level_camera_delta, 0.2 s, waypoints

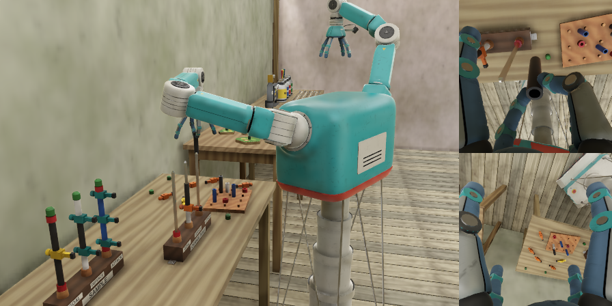R 476 113 1960, 0 100 0, -70 0 -71, 126, tips 0 -73 123, 72 0 123, 0 72 123, -72 0 123. L -136 372 1549, 0 100 0, -41 0 91, 12, tips 0 12 123, 76 0 122, 0 -13 123, -76 0 122. Base. Camera 728, -1 28 96, 100 2 0

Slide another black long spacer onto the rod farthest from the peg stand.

R500500499500500500500 L480450420500500500488t500491495m500512493r500500500 B500500499
